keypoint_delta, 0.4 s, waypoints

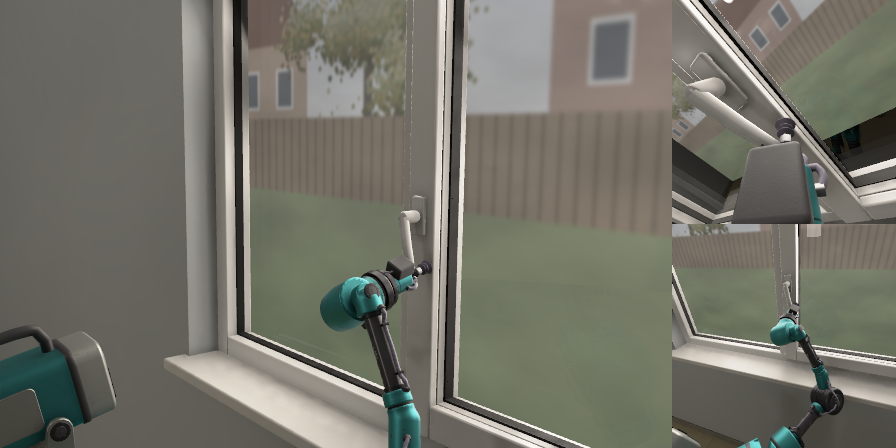R 157 227 1187, 75 -23 61, 65 42 -64, 40. Camera 1661, 0 13 99, 100 -1 0

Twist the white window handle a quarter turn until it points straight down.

R477512531500502501500501500
